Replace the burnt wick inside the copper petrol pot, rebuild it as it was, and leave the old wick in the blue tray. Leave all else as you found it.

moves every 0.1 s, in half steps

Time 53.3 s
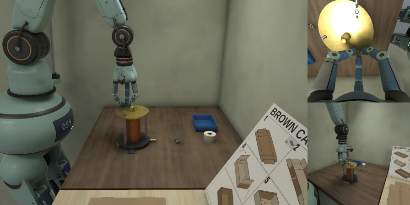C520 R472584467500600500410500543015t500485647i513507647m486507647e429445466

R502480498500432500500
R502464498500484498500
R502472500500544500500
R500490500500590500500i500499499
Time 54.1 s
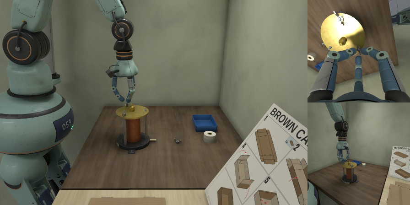C520 R472579466500600500448500585015t500485647i513507646m486507647e424443466

R500500500500612500500
R500500500500612500500
R500500500500612500500
R500500500500610500500
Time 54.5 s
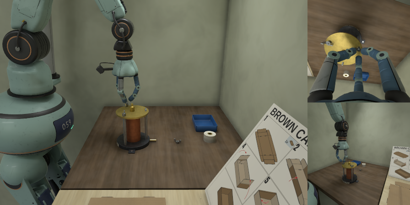C520 R472579466500600500540500592014t500485647i513507646m487507647e424443466

R500500500500610500500
R500500500500612502500
R500500500500612502500
R500500500500610500500
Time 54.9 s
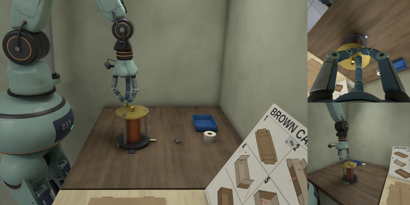C520 R472579466499600500591500541014t500485647i513507646m487507647e424443466

R500500500500610500500
R500500500500612500500
R500500500498610500500
R500500500498610500500
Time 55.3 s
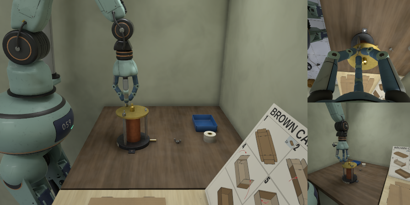C520 R472579466500600500587500450014t500485647i513507646m487507647e424443466

R500500500500612500500
R500500500500604500500
R500500500500564500500
R500500500500522500500
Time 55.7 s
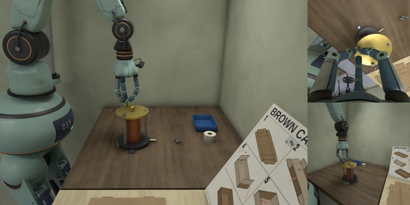C520 R472579466500600500536500407014t500485647i513507646m487507647e424443466

hold
hold
R500512500
R500524500500498500500
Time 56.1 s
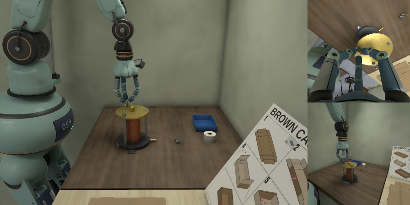C520 R472580466500600500532500405014t500485647i513507646m487507647e425444466

R500526500
R500520500500490500500
R502512500500452500500m500501500
R502504500500412498500
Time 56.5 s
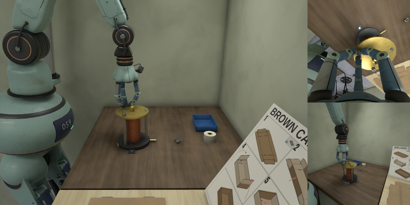C520 R472584466499600500547500412015t500484647i513507647m486506647e429446466

R502502500502392498500
R500500500502388500500
R502500500500388500500m502503499
R502500500500388500500m503503499
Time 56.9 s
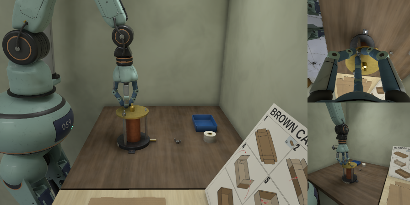C520 R472584466500600500597500475015t500484647i513507647m485506647e429445466

R502500500500388500500
R502500500500388500500m503503500
R500500502500388500500m503503500
R500500502500388500500m503504500
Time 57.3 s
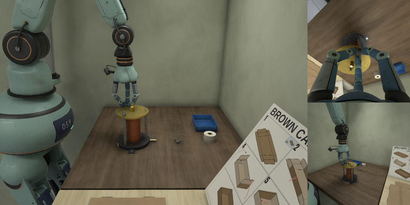C520 R472584466500600500588500547015t500484647i513507647m485507646e429446466

R500500500500388500500
R500500500500388500500m503503500
R500500502500388500500m503503500
R500500502500388500500
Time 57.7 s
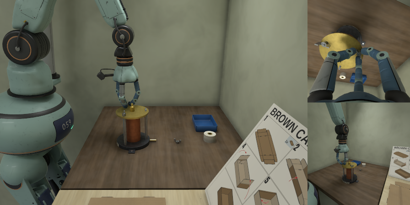C520 R472584466500600500512500599015t500484647i513507647m486508647e429446466

R500500502500388500500
R498500500500390500500
R498502500500388500500
R498502500500390500500
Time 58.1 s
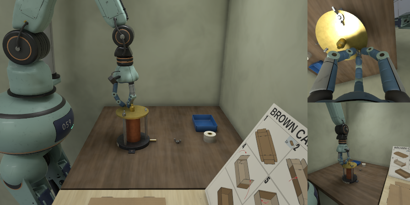C520 R472584466500600500442500581015t500484647i513508647m487508647e429446466

R498500500500390500500
R498496500500394500500
R498480500500434500500
R498464500500486500500m503502499
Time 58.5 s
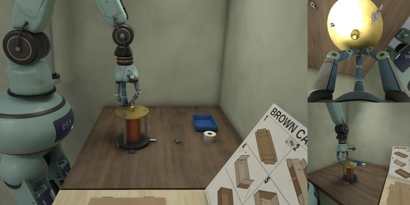C520 R472582467500600500401500515016t500484647i513508647m486509647e428445466

R498472500500544500500
R500490500500588500500m502500499
R502500500500608502500m499498500
R502500500500610502500m498497500
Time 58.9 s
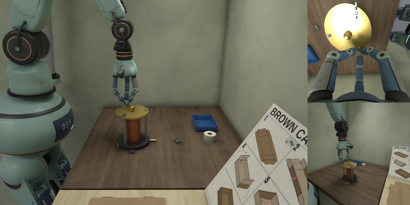C520 R472579466500600500417500555015t500485647i513508647m489510646e424443466

R500500500500614500500
R498500500500612500500
R498500500500612500500
R500500500500612500500
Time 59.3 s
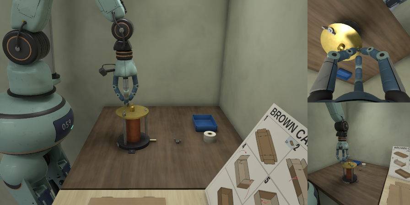C520 R472579466500600500487500599014t500485647i513508647m487507646e424443466

R502500500500610502500
R500500500500612502500
R500500500498610500500
R500500500498610500500
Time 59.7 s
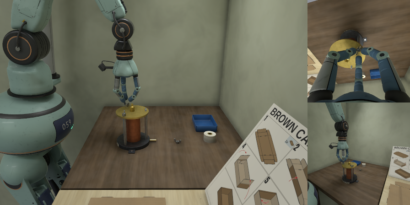C520 R472579466500600500573500568014t500485647i513508647m487507646e424443466

R500500500500612500500
R500500500500614500500
R500500500500610500500
R500500500500612500500
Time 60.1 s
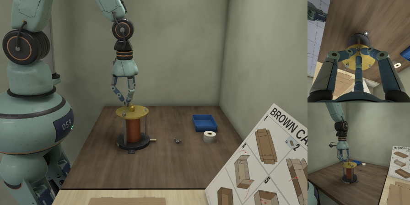C520 R472579466499600500600501491014t500485647i513508647m487507646e424443466

R500500500500614500500
R500500500500612500500
R500500500500612500500
R500500500500602500500
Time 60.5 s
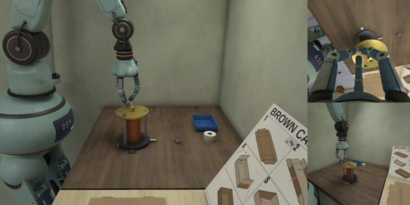C520 R472579467499600500566501425014t500485647i513508647m487507646e424443466

R500500500500564500500
R500500500500524500500
hold
hold
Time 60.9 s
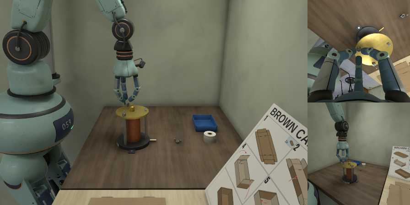C520 R472579467499600500532501405014t500485647i513508647m487507646e424443466

R500512500500506500500
R500524500500512500500
R500526500
R500522500500494500500
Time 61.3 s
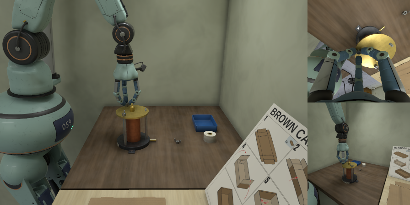C520 R472582467499600500527501404014t500484647i514507647m487507646e428445466

R498512498500454500500i500501500
R500504498500410498500
R500500500500390498500
R498500500500386500500
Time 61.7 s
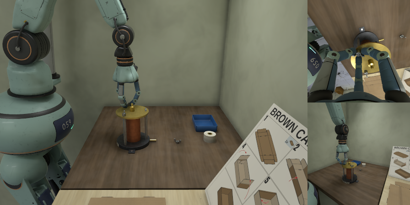C520 R472584467500600500574500433015t500484647i513508647m487507646e429446466

R498500498500388500500
R500500498500388500500
R500500498500388500500
R500500500500388500500
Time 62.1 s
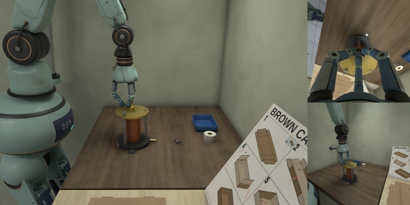C520 R472584467500600500599500512015t500484647i514508647m487507646e429446466

R502500500500386500500t500501500
R502500498500388500500
R502500498500386500500
R502500500500388500500
